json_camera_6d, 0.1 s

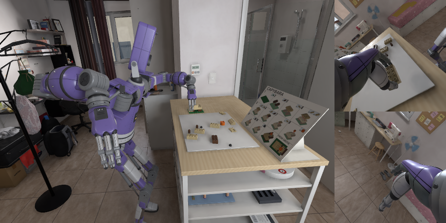R -162 119 497, 6 93 37, 38 32 -87, 96, tips 15 -12 123, 21 106 124, 4 106 125, -13 107 122. L 180 -30 1268, 6 93 37, -1 -37 93, 57, tips 15 -12 125, 23 -84 125, 7 -84 125, -10 -41 58. Base. Camera 553, -6 -92 -38
{"right": {"position": [-0.162, 0.119, 0.497], "rotation": [0.922, -0.196, 0.333, 0.381, 0.322, -0.867], "gripper": 0.096, "thumb": [0.015, -0.012, 0.123], "index": [0.021, 0.106, 0.124], "middle": [0.004, 0.106, 0.125], "ring": [-0.013, 0.107, 0.122]}, "left": {"position": [0.180, -0.030, 1.268], "rotation": [-0.998, 0.062, 0.016, -0.008, -0.373, 0.928], "gripper": 0.057, "thumb": [0.015, -0.012, 0.125], "index": [0.023, -0.084, 0.125], "middle": [0.007, -0.084, 0.125], "ring": [-0.010, -0.041, 0.058]}, "base": [0.000, 0.000, 0.000]}

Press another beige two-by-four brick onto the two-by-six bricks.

{"right": {"position": [-0.161, 0.119, 0.497], "rotation": [0.922, -0.196, 0.333, 0.381, 0.322, -0.867], "gripper": 0.096, "thumb": [0.015, -0.012, 0.123], "index": [0.021, 0.106, 0.124], "middle": [0.004, 0.106, 0.125], "ring": [-0.013, 0.107, 0.122]}, "left": {"position": [0.212, -0.062, 1.311], "rotation": [-0.998, 0.065, 0.008, -0.017, -0.374, 0.927], "gripper": 0.042, "thumb": [0.018, -0.055, 0.111], "index": [0.022, -0.061, 0.121], "middle": [0.006, -0.062, 0.119], "ring": [-0.010, -0.042, 0.057]}, "base": [0.000, 0.000, 0.000]}
